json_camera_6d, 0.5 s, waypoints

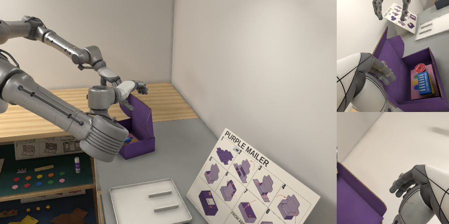R -136 -52 1375, 37 47 80, 44 -85 30, 67, tips 12 9 134, 25 93 136, 7 93 135, -12 93 131. L -273 -75 1605, 10 93 35, -83 -11 54, 69, tips 12 -8 134, 25 -93 136, 7 -93 135, -12 -94 131. Base. Camera 817, 3 -90 -43
{"right": {"position": [-0.136, -0.052, 1.375], "rotation": [-0.817, -0.244, 0.523, 0.442, -0.846, 0.297], "gripper": 0.067, "thumb": [0.012, 0.009, 0.134], "index": [0.025, 0.093, 0.136], "middle": [0.007, 0.093, 0.135], "ring": [-0.012, 0.093, 0.131]}, "left": {"position": [-0.273, -0.075, 1.605], "rotation": [-0.543, 0.349, -0.764, -0.833, -0.110, 0.542], "gripper": 0.069, "thumb": [0.012, -0.008, 0.134], "index": [0.025, -0.093, 0.136], "middle": [0.007, -0.093, 0.135], "ring": [-0.012, -0.094, 0.131]}, "base": [0.000, 0.000, 0.000]}

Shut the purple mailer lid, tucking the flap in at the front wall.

{"right": {"position": [-0.068, -0.042, 1.401], "rotation": [-0.918, -0.136, 0.374, 0.355, -0.704, 0.616], "gripper": 0.069, "thumb": [0.011, 0.008, 0.134], "index": [0.025, 0.094, 0.136], "middle": [0.007, 0.094, 0.135], "ring": [-0.012, 0.094, 0.131]}, "left": {"position": [-0.209, -0.121, 1.610], "rotation": [-0.265, 0.441, -0.857, -0.941, 0.076, 0.330], "gripper": 0.070, "thumb": [0.012, -0.008, 0.134], "index": [0.025, -0.094, 0.136], "middle": [0.007, -0.094, 0.135], "ring": [-0.012, -0.094, 0.131]}, "base": [0.000, 0.000, 0.000]}
